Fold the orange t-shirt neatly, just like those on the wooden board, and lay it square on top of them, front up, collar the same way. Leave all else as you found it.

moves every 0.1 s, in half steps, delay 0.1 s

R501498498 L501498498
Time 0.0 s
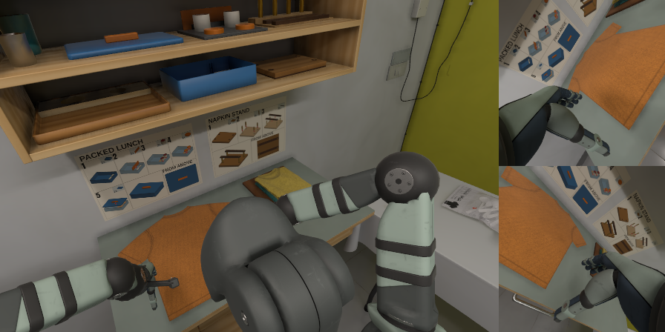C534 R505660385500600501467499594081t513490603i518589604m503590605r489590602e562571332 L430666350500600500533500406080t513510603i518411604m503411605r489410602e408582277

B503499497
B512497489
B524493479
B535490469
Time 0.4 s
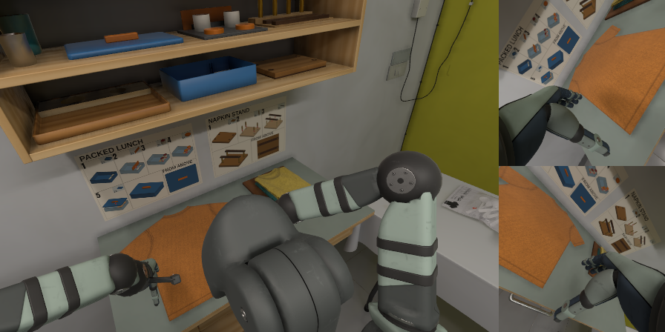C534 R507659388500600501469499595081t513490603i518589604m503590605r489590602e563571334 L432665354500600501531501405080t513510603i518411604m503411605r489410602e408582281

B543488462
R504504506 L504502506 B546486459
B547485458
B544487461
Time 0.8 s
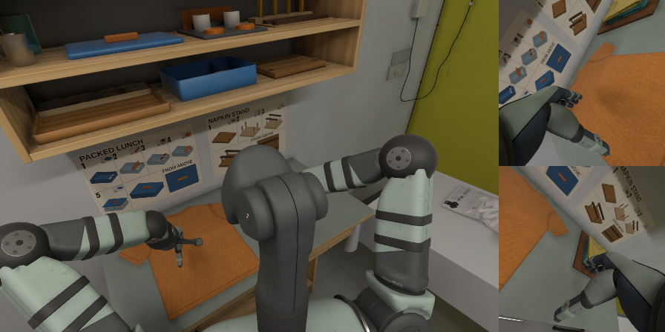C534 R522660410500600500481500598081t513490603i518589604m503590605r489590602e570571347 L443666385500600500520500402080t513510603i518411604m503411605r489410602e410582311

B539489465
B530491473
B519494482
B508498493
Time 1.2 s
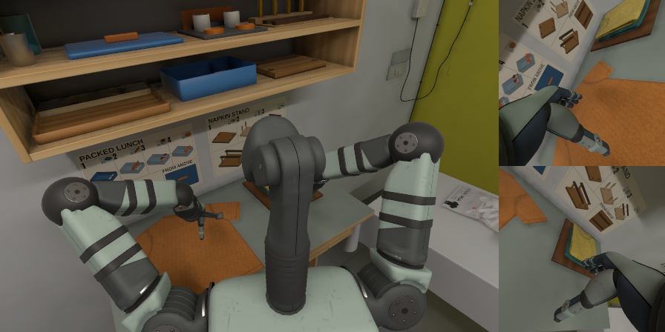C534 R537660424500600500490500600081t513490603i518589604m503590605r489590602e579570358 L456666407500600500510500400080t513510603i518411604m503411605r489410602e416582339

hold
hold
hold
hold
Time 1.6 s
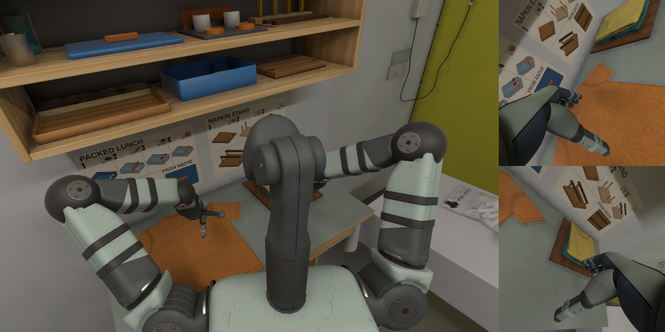C534 R537659423500600501491499600081t513490603i518589604m503590605r489590602e580570359 L456665407500600501509501400080t513510603i518411604m503411605r489410602e416581342

hold
hold
hold
hold
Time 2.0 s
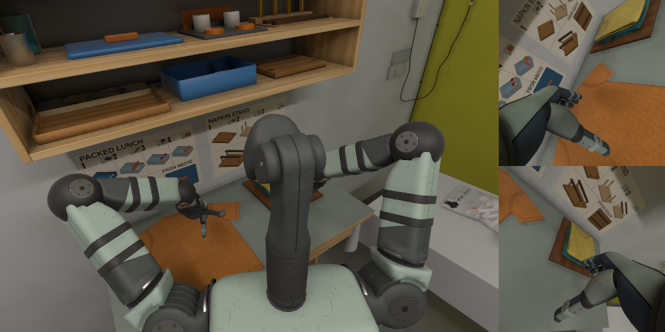C534 R537660425500600501491499600081t513490603i518589604m503590605r489590602e580571359 L456666408500600500509500400080t513510603i518411604m503411605r489410602e417582343

hold
B499501501
B495508506
B490518515
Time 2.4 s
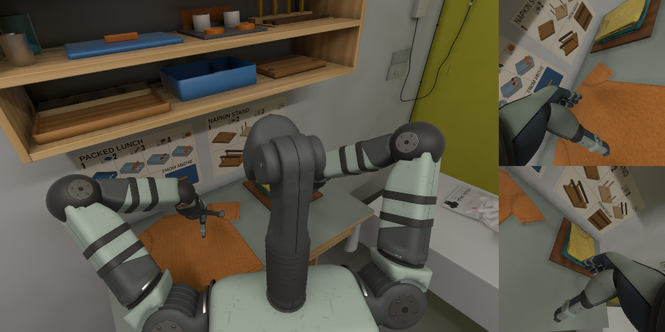C534 R537660424500600501491499600081t513490603i518589604m503590605r489590602e580571359 L456666408500600500510500400080t513510603i518411604m503411605r489410602e416582342

B486525520
B487522518
B493511509
hold
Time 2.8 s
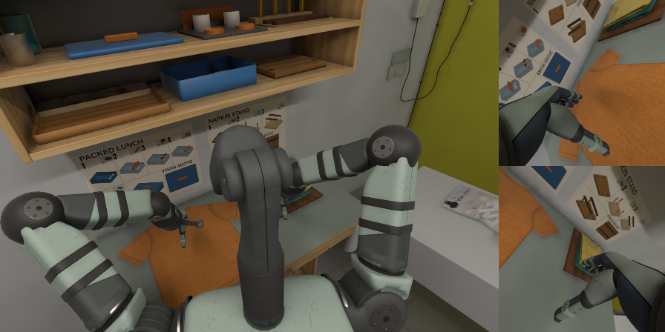C534 R520659418501600501485499599081t513490603i518589604m503590605r489590602e568570356 L440666397501600501515501401080t513510603i518411604m503411605r489410602e406582331

hold
hold
hold
hold
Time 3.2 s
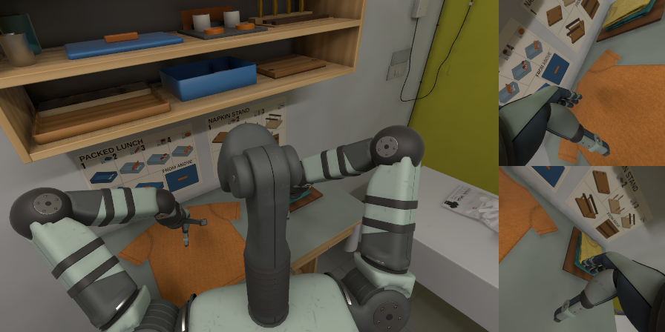C534 R523660420499600500486500599081t513490603i518589604m503590605r489590602e568571356 L443666399499600500515500401080t513510603i518411604m503411605r489410602e406582331

hold
hold
hold
hold
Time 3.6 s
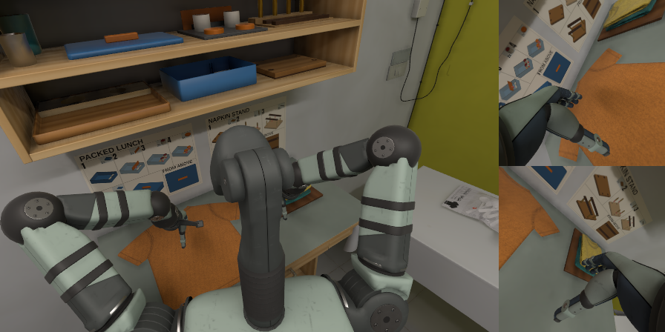C534 R522659419500600501486499599081t513490603i518589604m503590605r489590602e568571356 L441666398500600500515500401080t513510603i518411604m503411605r489410602e406582331

hold
Re519514517
Re537530531
Re540536537
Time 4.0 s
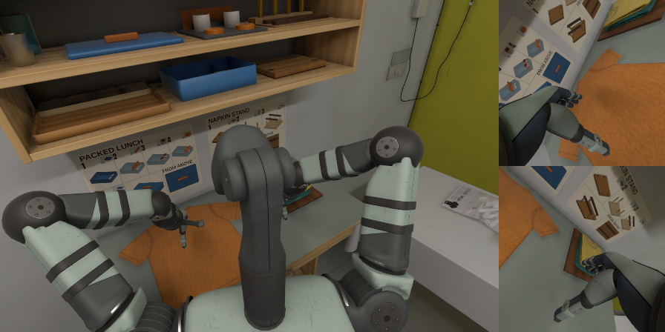C534 R522659419500600501486499599081t513490603i518589604m503590605r489590602e570572357 L441666398500600500515500401080t513510603i518411604m503411605r489410602e406582331

R502500501e536538538
Re532542536
R499498497e529544534
R498498495502498501500t500502501i500498501m500497500r500497500e522536529 L497498497t500498501i500502501m500503500r500503500
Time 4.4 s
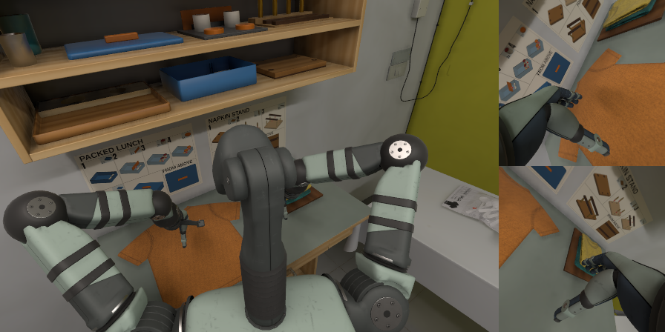C534 R522660419500600500486500599081t513490603i518589604m503590605r489590602e578580365 L442666398500600500515500401080t513510603i518411604m503411605r489410602e406582331

R497500492500494500500t500506501i500494501m500494500r500494500e510514513 L494498499500502500500t500494501i500506501m500506500r500506500
R492500488500490500500t500509501i500491501m500491500r500491500 L486500503500506500500t500491501i500509501m500509500r500509500
R486502481500486500500t500511500i500489500m500489500r500490500 L479500504500508500500t500489500i500511500m500511500r500510500
R484504478500484500500t500511500i500490500m500489500r500489500 L472500505502508501500t500489500i500510500m500511500r500511500
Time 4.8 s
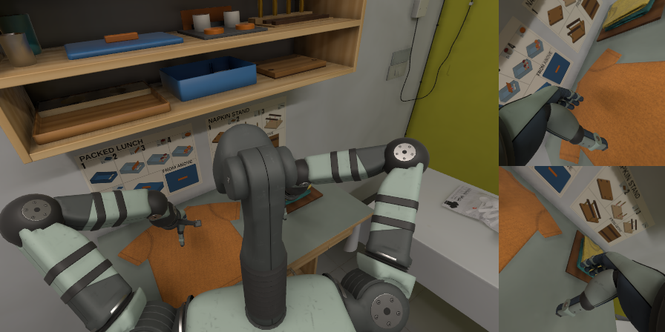C534 R521660417500600501480499598073t513497605i518581606m503583605r490583602e581584368 L439666399500600500512500401072t513503605i518419606m503418605r490417602e404583330

R480504476500480500500t500511500i500490500m500489500r500489500 L468500508502510501500t500489500i500510500m500512500r500511500
R478506471500476500500t500511500i500489500m500489500r500489500 L465500511500514500500t500497500i500502500m500504500r500507500
R473508466500472500500t500511500i500489500m500488500r500489500 L458502510499516502500t501484499i500509500m500504500r500506500
R467510461500468500500t500509500i500496500m500498500r500495500 L455504509501516503500t500498500i500501500r500501500
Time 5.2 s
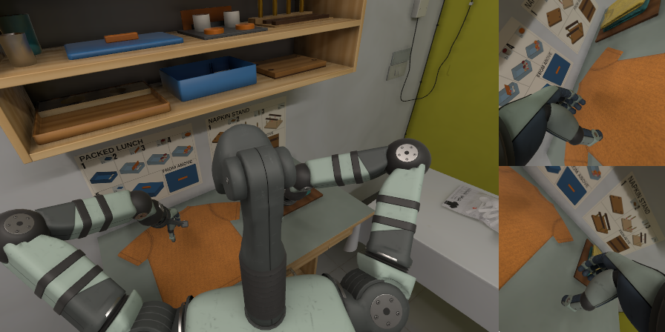C534 R516661412500600501464499593047t513510604i518568605m503569605r490569602e582585368 L432666401500600500503500400052t513493604i518428605m503428605r490429602e397588326

R464510458500466500500t500499500m500499500r500499500 L454506510502516501500t500496500i500504500m500505500r500504500
R462512457499466502500t500499500i500498500m500498500r500498500 L454506510500518500500t500489498i500507499m500505499
R459514458499466502500t500500499i500499500m500498500 L454508510499518502500t499501500i500501500m500501500r500501500
R459514458500466500500t501519496i500489498m500495499r500497500 L456508511501518503500t500502500i500501500m500501500r500501500
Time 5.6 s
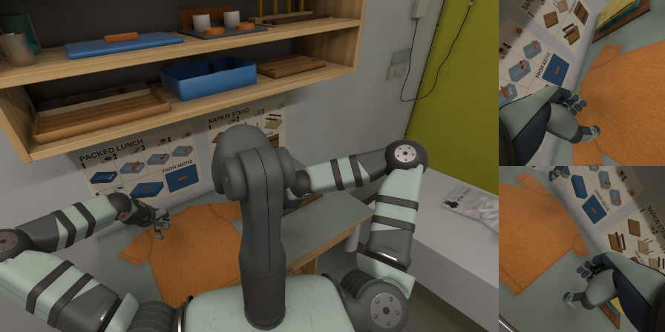C534 R507664403500600501441499581040t513513604i518565605m503565605r490565602e582586369 L421668404499600501489501401036t513483604i518435605m504433605r490432602e390594321

R458512457500466500500t500501500i500499500m500499500r500499500 L458510510502518501500
R456514457497466501500t500500501i500499500r500499500 L460510507502518501500
R455516458497466501500i500504501m500500501 L460510507501518503500t500501500
R452514459500466500500m500499500 L462512507499518502500
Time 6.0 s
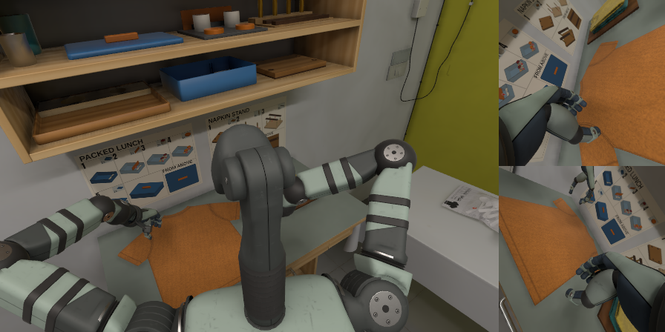C534 R497668394500600500422500563032t513518604i518561605m503563605r490563602e578587372 L411670406498600502475501403041t513488604i518434605m504433605r490433602e386600319

R452514459500466500500t500499500i500501500m500499500 L463514506499518502500e491522505
R450516459499466502500 L465514504502518501500e492520503
R448516460499466502500 L465514504502518501500e496514509
R448516460500466500500 L467516505501518503500
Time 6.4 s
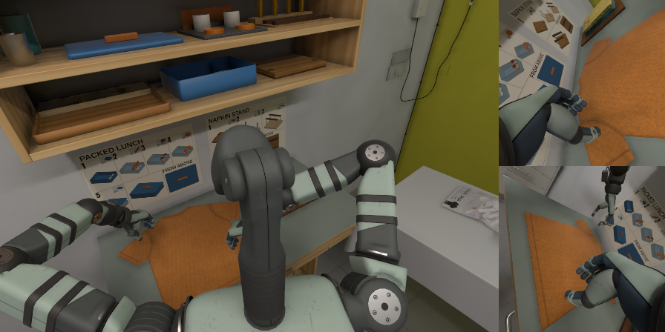C534 R485671385500600500408500540033t513516604i518562605m503562605r490563602e570589377 L403674408498600502462501408042t513488604i518434605m504433605r490433602e385604319

R446516459500466500500e451522522 L468516503499518502500
R440516458499466502500 L469516502499518502500
R436516457499466502500 L471518501501516503500
R431516452500466500500 L471518501502516501500
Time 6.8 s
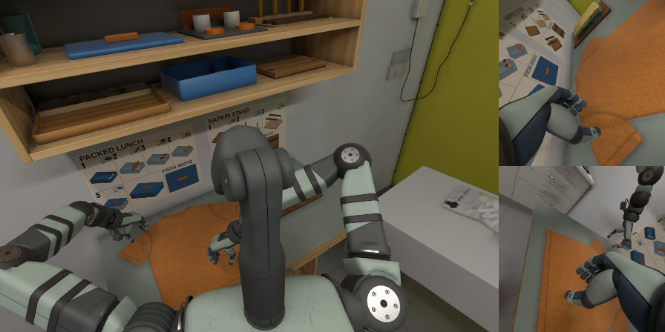C534 R471675377500600500401500514034t513516604i518562605m503562605r490563602e559593381 L395678409497600502449500414042t513488604i518434605m504433605r490433602e384606321

R428516449500466500500 L471518501500518500500
R427518448499466502500 L472518499499518502500
R428520451499466502500 L474520500501518503500
R433522453501466503500 L477520499502518501500
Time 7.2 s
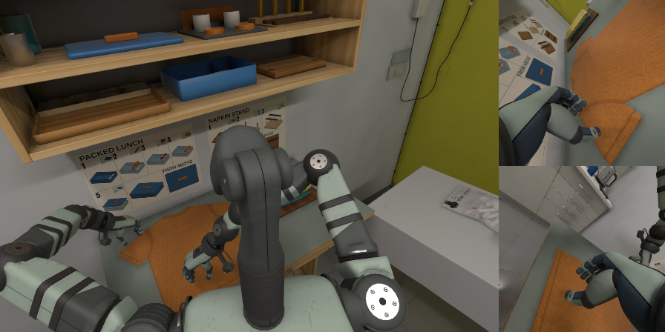C534 R455680366501600500401501488034t513516604i518562605m503562605r490563602e542597382 L388683410496600503438500422042t513488604i518434605m504433605r490433602e385608325

R440524458501468503500e434542497 L477520497500516500500
R448526464500470500500e442546499 L479522497499512502500
R460526472500474500500 L486524498499508502500
R470526478499480502500 L488524497502506501500
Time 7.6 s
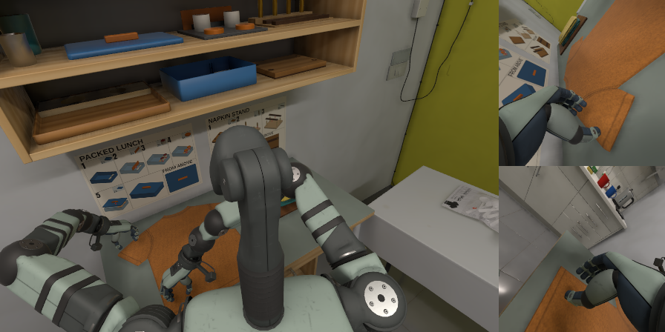C534 R441685357501600500407501464034t513516604i518562605m503562605r490563602e526605380 L383688410496600503430500429042t513488604i518434605m504433605r490433602e385611330

R479530482499486502500 L491522496502506501500
R488532488502492501500 L493518495500504500500
R492526492502494501500 L497512497500504500500
R495518496 L497508497
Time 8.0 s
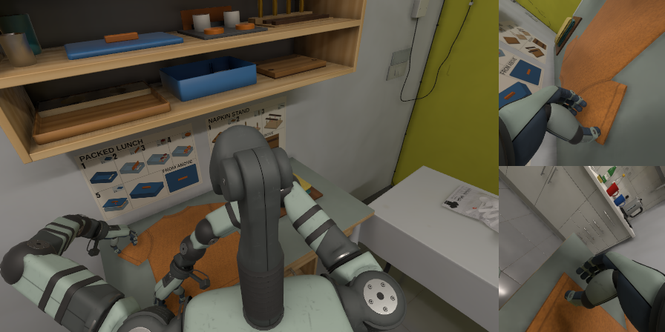C534 R436692354500600500411500455034t513516604i518562605m503562605r490563602e519610379 L381693410497600504427500432042t513488604i518434605m504433605r490433602e385614332

R499508497
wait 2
L503498499
hold
R503498497
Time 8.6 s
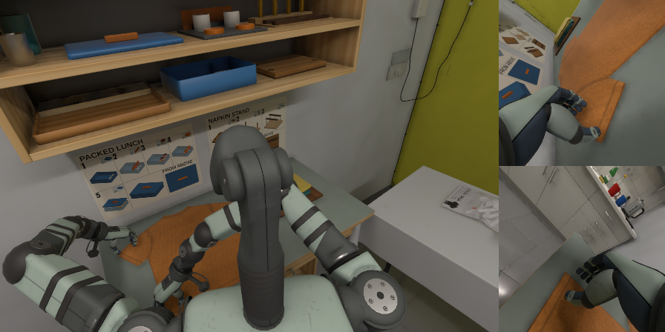C534 R436694354500600500411500454034t513516604i518562605m503562605r490563602e517612378 L380694410496600504426500432042t513488604i518434605m504433605r490433602e385615333

hold
hold
hold
R508504501 L503502499
R512510503 L503510503
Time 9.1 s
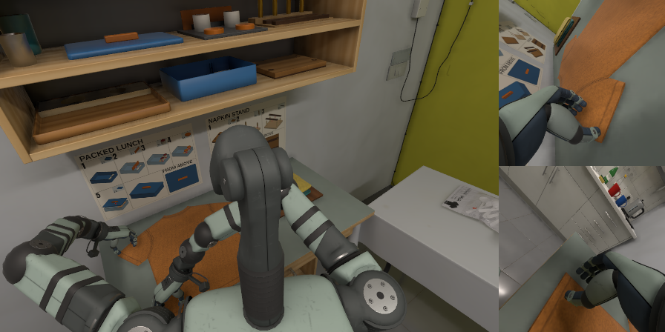C534 R436694354500600500411500454034t513516604i518562605m503562605r490563602e518612378 L380694410496600504426500432042t513488604i518434605m504433605r490433602e385615333

R514514504 L504512506
R512512503 L505510504
R508510501 L504508502
R503506499 L503506499
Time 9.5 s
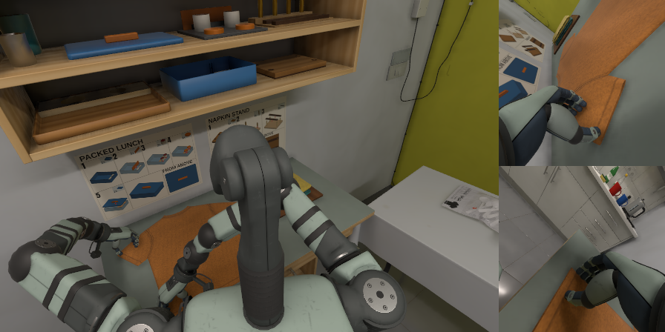C534 R438697355500600500411500454034t513516604i518562605m503562605r490563602e519613380 L380697411496600504426500432042t513488604i518434605m504433605r490433602e386617334

R501504498 L502504496
R503506497 L501504498
R503506499 L501504498
R503506499 L501504498
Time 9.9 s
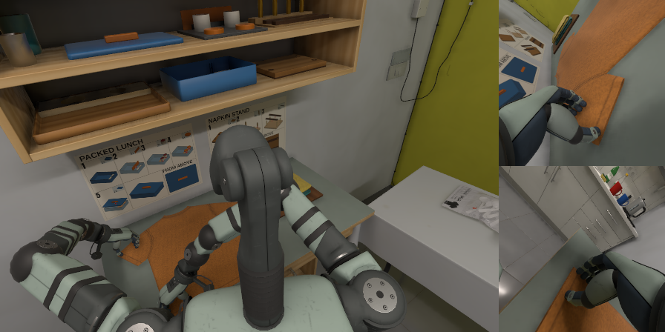C534 R438699355500600500411500454034t513516604i518562605m503562605r490563602e519614380 L380699411497600504426500433042t513488604i518434605m504433605r490433602e386618335

R503506499 L501506498i500499500
R503506499
R503506499
hold
hold
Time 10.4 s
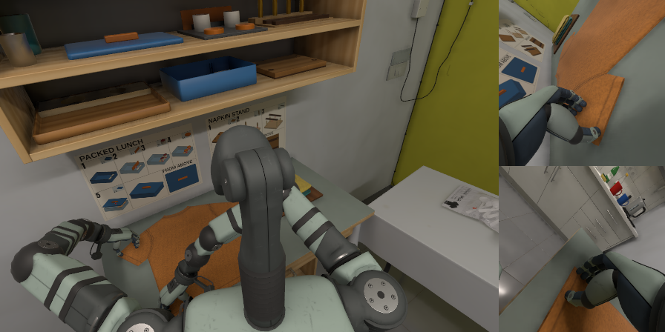C534 R438699355500600501411500454034t513516604i518562605m503562605r490563602e518615380 L380699411497600505426501432042t513488604i518434605m504434605r490433602e386618335

hold
hold
Rm500501500 Lt499500501
Lm499499501
Lt499499501i500498501
hold
Lm500499500
hold
Lt499500499
Li500497500
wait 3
Rt500502500i500499500m500499500r500498500 Lt499498500i500501500m500502500r500502500
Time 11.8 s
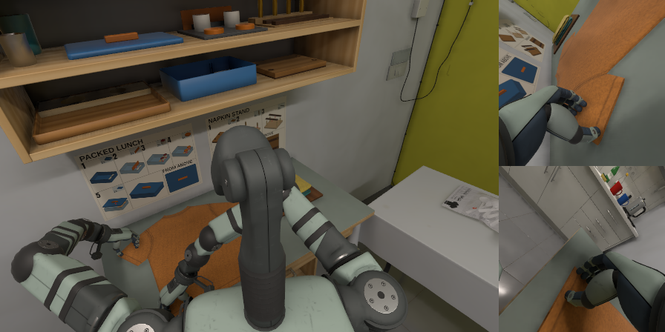C534 R438699355500600501411500454034t513516604i518562605m503562605r490563602e518615380 L380699411497600505426501432042t513488604i518434606m503433605r490433602e386618335

R504504502t500505500i500495500m500496500r500495500 L503506499t500495500i500505500m500505500r500505500
R505504502r500495500 L504506500
R508506501i500495500m500496500r500495500 L506506501t500495500i500506500m500505500r500505500
R508506501t500505500i500495500m500496500r500495500 L506506501t500496500i500506500m500506500r500505500
R507504503i500495500m500496500r500495500 L504506500t500496500i500506500m500505500r500505500
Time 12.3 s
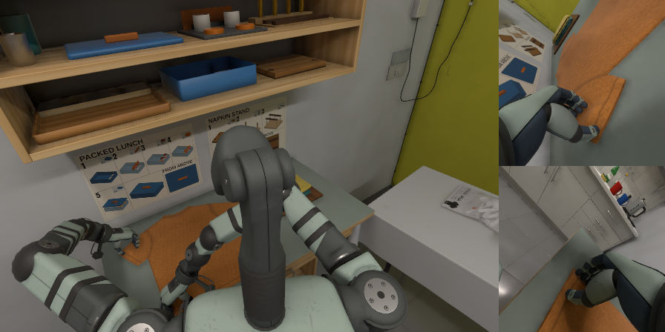C534 R439699355500600500411500454028t513519604i518559605m503559605r490558602e519615380 L381699412497600505426501433034t512485604i518438606m503437605r490438602e386618336

R507504503t500504500i500494500m500495500r500495500 L504506500t500496500i500506500m500505500r500505500
R508506501t500504500i500494500m500495500r500495500 L504506500t500495500i500506500m500506500r500505500
R508506501t500504500i500494500m500495500r500495500 L504506500t500495500i500507500m500506500r500505500
R507506503t500504500i500493499m500495500r500494500 L504508500t501495500i500507500m500506500r500505500
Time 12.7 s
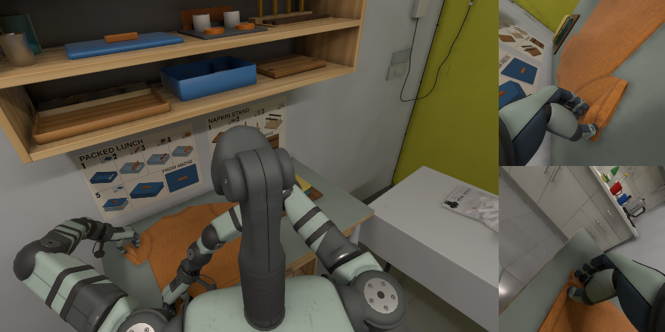C534 R440699356500600500411500454019t513523604i518554606m503554605r490552602e520614381 L382698413497600505426501433025t512481605i518443606m503443606r490444602e386618336

R507506503t500505500i500492499m500495500r500494500 L504508500t501494500i500507500m500506500r500505500
R510506502t500505500i500492499m500495500r500494500 L503506499t500494500i500508500m500506500r500505500
Rt500505500m500495500r500494500 L503508499t500494499i500508499m500506499r500505500
R506506501t500505500i500494500m500495500r500494499 L503508499t500494500i500509499m500506500r500505500
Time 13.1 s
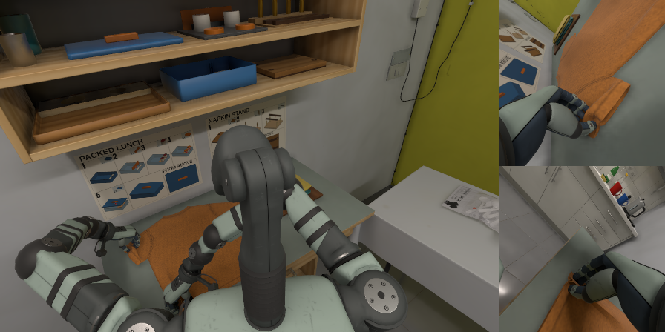C534 R441699356500600500411500454008t513528605i518548606m503549605r490545603e521614381 L383698414497600505426501433013t513476605i518449606m503451606r490450602e387618337

Rt500505500i500494499m500495500r500494499 L503508497t500494500i500504499m500506500r500505500
Rt500506500i500493499m500494500 L502506496m500505500r500505500
Ri500493498m500494500r500498500 Lt500493500m500507500r500506500
R504506502t500502499i500497499m500493499 L500508496t500492499m500506499r500506500
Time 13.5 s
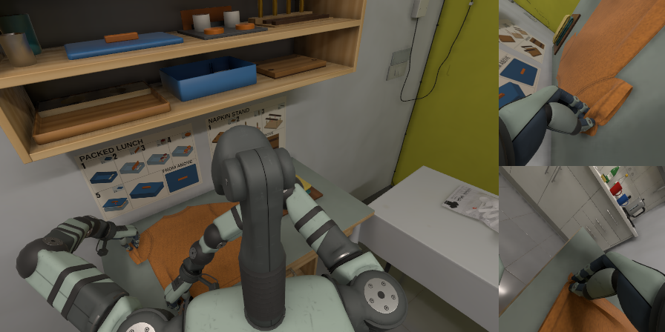C534 R441699356500600500411500454002t513529605i518542606m503545606r489539602e521614381 L384698414497600505426501432004t512472605i518453606m503456606r490456602e387618337

R504506502t501514496i499492497m500496498 Lt500491499
R504506502t503531486i497483492m501491495 L500506496t501486496i499508498m501506497
Rt507544473i495476485m502487491 Lt503469486i498518493m502511494
Rt508546469i495474483m502486491 Lt506457472i497527486m503516490
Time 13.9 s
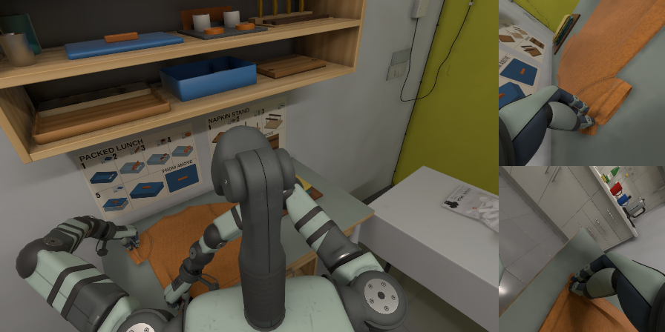C534 R441699356500600500411500454000t512530605i519541605m503542606r489538602e521614381 L384698414496600505426500432001t512469606i518453606m502459607r490461603e387618337

Rt508545469 Lt507455468i497528484m503517489
hold
hold
Lt507457469
hold
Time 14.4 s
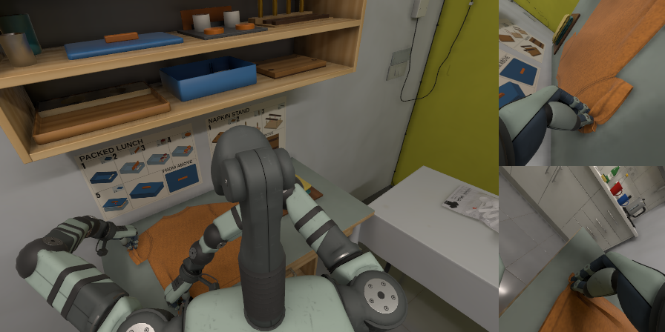C534 R441699356500600500411500454000t511533605i518540605m503542606r489538602e521614381 L384698414496600505426500432000t513467605i518456606m503460606r490461602e387618337

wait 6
R504504502499500502500 L503500497497500501500
R504502502497500503500 L504494500497502503500
R505498502497500503500 L508486501495502507500
R505496502498500505500 L511476505494502508500
R508492501496500509500 L516466507494504508500
